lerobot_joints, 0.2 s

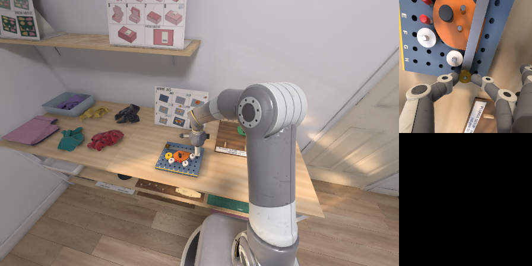R joints -19 29 17 106 -27 52 20, 509 290 73, 4 1 -100, 99 17 4, 23, tips 0 -25 175, 30 111 167, 0 22 178, -30 117 164. Torso joints 648. Base. Camera 18 174 757, 67 15 -72, 21 -98 0
{"j1.pos": -19.4, "j2.pos": 29.1, "j3.pos": 17.1, "j4.pos": 106.4, "j5.pos": -26.6, "j6.pos": 51.8, "j7.pos": 20.3, "grip.pos": 15, "thumb_x.pos": 0.0, "thumb_y.pos": -25.1, "thumb_z.pos": 175.5, "index_x.pos": 30.3, "index_y.pos": 111.1, "index_z.pos": 167.4, "middle_x.pos": 0.0, "middle_y.pos": 21.6, "middle_z.pos": 177.9, "ring_x.pos": -30.3, "ring_y.pos": 117.2, "ring_z.pos": 163.6, "t1.pos": 647.6, "forward.pos": 0.0, "left.pos": 0.0, "turn_left.pos": 0.0}

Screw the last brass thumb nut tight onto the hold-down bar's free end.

{"j1.pos": -25.5, "j2.pos": 28.9, "j3.pos": 10.3, "j4.pos": 105.6, "j5.pos": -23.8, "j6.pos": 52.8, "j7.pos": 44.2, "grip.pos": 6, "thumb_x.pos": 0.0, "thumb_y.pos": -23.0, "thumb_z.pos": 174.9, "index_x.pos": 30.3, "index_y.pos": 111.3, "index_z.pos": 167.3, "middle_x.pos": 0.0, "middle_y.pos": 17.6, "middle_z.pos": 176.8, "ring_x.pos": -30.3, "ring_y.pos": 117.7, "ring_z.pos": 163.4, "t1.pos": 647.6, "forward.pos": -0.1, "left.pos": 0.0, "turn_left.pos": 0.0}
